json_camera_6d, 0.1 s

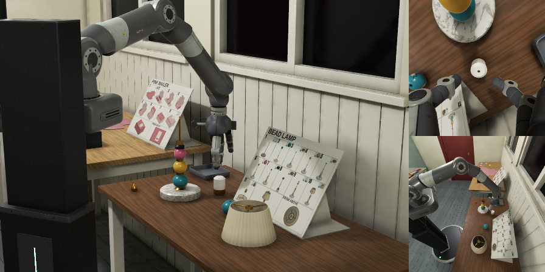R 52 91 2325, -1 98 22, 17 -22 96, 58, tips 0 -42 176, 30 123 159, 0 39 178, -30 124 157. Base. Camera 749, 0 -97 -23
{"arm": {"position": [0.052, 0.091, 2.325], "rotation": [-0.985, -0.044, 0.168, 0.173, -0.217, 0.961], "gripper": 0.058, "thumb": [0.000, -0.042, 0.176], "index": [0.030, 0.123, 0.159], "middle": [0.000, 0.039, 0.178], "ring": [-0.030, 0.124, 0.157]}, "base": [0.000, 0.000, 0.000]}

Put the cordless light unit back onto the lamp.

{"arm": {"position": [0.056, 0.112, 2.334], "rotation": [-0.997, 0.021, -0.076, -0.079, -0.228, 0.970], "gripper": 0.058, "thumb": [0.000, -0.042, 0.176], "index": [0.030, 0.125, 0.156], "middle": [0.000, 0.040, 0.178], "ring": [-0.030, 0.124, 0.157]}, "base": [0.000, 0.000, 0.000]}
